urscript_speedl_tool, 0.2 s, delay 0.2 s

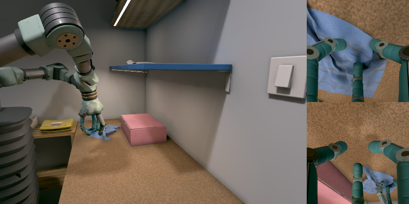R -250 270 803, 7 99 16, -82 -3 57, 39, tips 0 -28 147, 24 14 146, -24 14 146. L -358 348 1070, 2 100 1, -87 2 -50, 42, tips 0 29 146, 25 -14 146, -26 -15 146. Base. Camera 385, 0 17 99, 100 -1 0

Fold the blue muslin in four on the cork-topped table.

speedl(in_tool([0.000, 0.000, 0.000, 0.00, 0.00, 0.00]), a=5) # right
rq_move(185) # right
set_thumb([0.000, 0.000, 0.000]) # right
set_index([0.000, 0.000, 0.000]) # right
set_middle([0.000, 0.000, 0.000]) # right
speedl(in_tool([0.009, 0.006, 0.026, 0.00, 0.01, 0.43]), a=5) # left
rq_move(194) # left
set_thumb([0.000, 0.000, 0.000]) # left
set_index([-0.006, 0.002, 0.002]) # left
set_middle([0.000, 0.000, 0.000]) # left
set_base([0.000, 0.000, 0.00])
